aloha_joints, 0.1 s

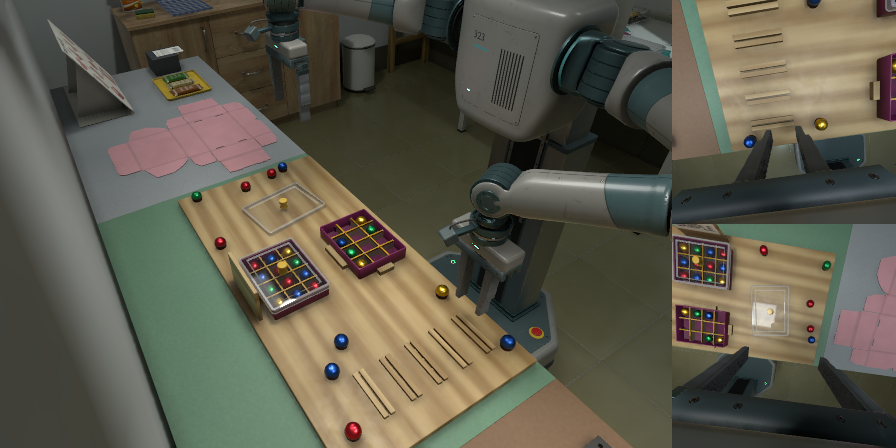R joints 97 57 -81 121 -79 101 -115, 500 -295 267, 0 0 -100, 0 -100 0, 128. L joints 102 61 -119 132 -98 72 -110, 442 311 89, 0 -1 -100, 0 -100 1, 42. Torso joints 686. Base. Camera 965 698 791, -39 -66 -64, -85 53 -3
[1.784, 1.073, -2.078, 2.300, -1.717, 1.257, -1.915, 0.33, 1.688, 0.993, -1.408, 2.108, -1.380, 1.760, -2.002, 1.00, 0.686, 0.000, 0.000, 0.000]

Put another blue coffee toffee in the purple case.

[1.795, 1.257, -2.102, 2.301, -1.738, 1.289, -2.089, 0.33, 1.688, 0.992, -1.408, 2.108, -1.381, 1.761, -2.002, 1.00, 0.686, 0.000, 0.000, 0.000]
